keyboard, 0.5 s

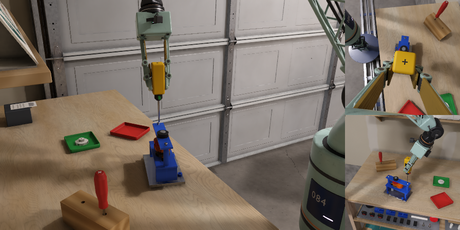R -52 325 1112, 8 91 -41, -98 1 -17, 41. Camera 1482, 0 37 93, 100 0 0

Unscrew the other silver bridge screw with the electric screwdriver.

> a8 r27 w5 x10
